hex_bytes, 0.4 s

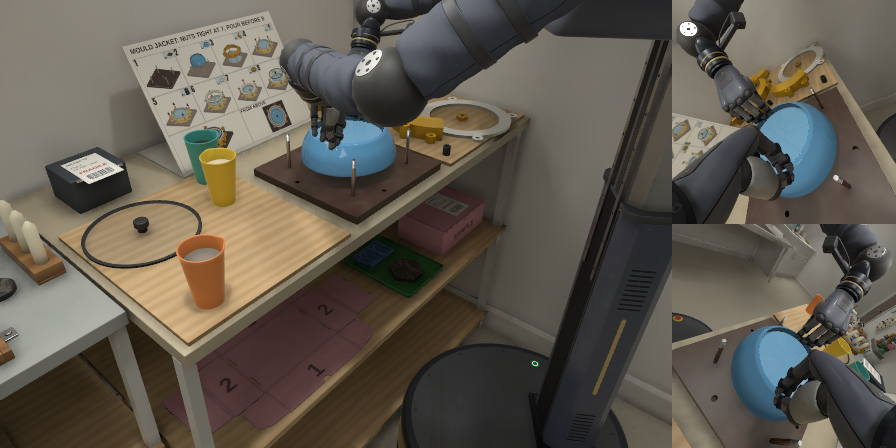R 53 481 1156, 0 100 0, -37 0 -93, 0, tips 15 40 123, 21 52 126, 5 53 125, -12 55 121, -28 49 109. L -8 481 1004, 0 100 0, -37 0 -93, 0, tips 15 -40 124, 21 -51 126, 5 -54 125, -12 -54 121, -27 -50 109. Base. Camera 1396, 0 56 83, 100 1 0

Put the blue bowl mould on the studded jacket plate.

7FD80C90F800800800FF5800800800800800800800800800800800800800800800809807919800800800FFA80C802801800800800800800800800800800800800800800800800
